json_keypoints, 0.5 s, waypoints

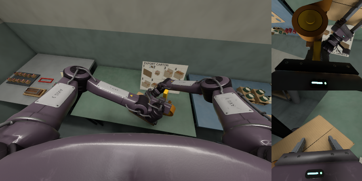R 461 -56 120, -30 66 -69, 91 41 0, 81. L 395 -183 310, 65 -51 -57, 51 84 -18, 22. Base. Camera 124 1 845, 54 1 -84, 2 -100 0
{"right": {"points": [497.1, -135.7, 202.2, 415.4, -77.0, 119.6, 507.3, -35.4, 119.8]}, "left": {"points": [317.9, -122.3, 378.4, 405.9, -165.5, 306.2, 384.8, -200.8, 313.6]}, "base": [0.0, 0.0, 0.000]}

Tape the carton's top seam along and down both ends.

{"right": {"points": [500.0, -140.2, 210.5, 426.3, -78.1, 126.9, 506.2, -44.1, 126.7]}, "left": {"points": [319.5, -121.7, 375.2, 402.0, -173.4, 304.4, 391.9, -190.3, 307.8]}}
